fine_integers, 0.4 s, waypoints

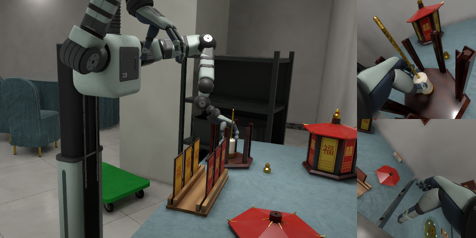R 428 -365 459, 0 0 -100, 100 0 0, 81, tips 13 -10 103, 18 89 104, 3 90 105, -11 90 102. L 487 249 103, 32 -27 -91, -73 -68 -6, 29, tips 12 -19 104, 17 -61 105, 3 -62 105, -10 -55 102. Base. Camera 746 -1072 487, -35 91 -22, 93 36 4
42806,-36496,45942,-22207,-22202,31,8060,1253,-1034,10329,1775,8898,10428,330,8962,10528,-1055,8989,10218,48683,24929,10275,27084,-11923,6210,2926,1247,-1928,10393,1735,-6051,10517,289,-6178,10527,-1035,-5488,10222,0,0,0

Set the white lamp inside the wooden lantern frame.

42777,-36525,45950,-22197,-22192,21,8060,1251,-1032,10330,1776,8896,10428,329,8961,10529,-1056,8988,10219,48684,24827,9526,27061,-11910,6202,3361,1238,-1677,10402,1656,-6268,10523,273,-6417,10532,-1035,-5688,10222,-26,13,-2
